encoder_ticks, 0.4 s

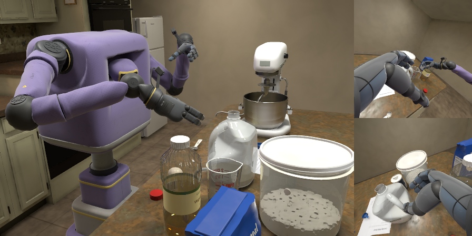R joints 54 57 -52 111 -132 50 -76, 557 -221 1166, 29 76 -58, 87 -46 -16, 39, tips 17 13 105, 26 68 106, 7 68 106. L joints 32 27 -6 136 74 -78 63, 373 104 1291, -17 -88 -45, -96 24 -11, 83, tips 17 11 104, 26 -92 107, 7 -92 107. Torso joints 474. Camera 890 -1024 1451, -41 85 -32, 91 42 -3
2659,2693,1459,3315,551,2620,1181,39,17,13,105,26,68,106,7,68,106,2408,2354,1985,3599,2890,1159,2770,83,17,11,104,26,-92,107,7,-92,107,474

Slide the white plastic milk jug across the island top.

2691,2615,1382,3198,596,2562,1033,40,17,12,105,26,68,106,7,68,106,2408,2354,1986,3600,2890,1159,2770,83,17,11,104,26,-92,107,7,-92,107,474
